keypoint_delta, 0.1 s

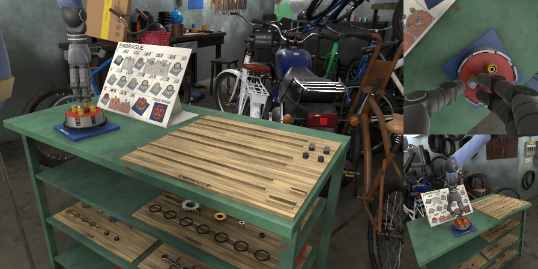R -411 284 1089, 0 100 1, 9 1 -100, 18, tips 0 -21 177, 15 19 178, -15 20 178. Base. Camera 403, 0 37 93, 100 0 0

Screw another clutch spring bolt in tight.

R498499500482499497521499501i500500500m500500500 B500500500
